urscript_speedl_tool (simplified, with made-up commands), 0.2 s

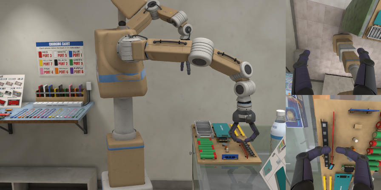R 409 533 1421, 0 100 0, -100 0 9, 10, tips 0 -14 130, 0 13 131. L 238 313 2046, 0 100 0, 16 0 -99, 126, tips 0 75 146, 0 -74 147. Base. Camera 580, -1 22 98, 100 3 0

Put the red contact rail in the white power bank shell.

right: speedl(in_tool([0.002, 0.000, 0.059, 0.00, 0.00, 0.00]), a=5)
right: rq_move(234)
right: set_thumb([0.000, 0.000, 0.000])
right: set_index([0.000, 0.000, 0.000])
left: speedl(in_tool([0.000, 0.000, 0.000, 0.00, 0.00, 0.00]), a=5)
left: rq_move(0)
left: set_thumb([0.000, 0.000, 0.000])
left: set_index([0.000, 0.000, 0.000])
set_base([0.000, 0.000, 0.00])
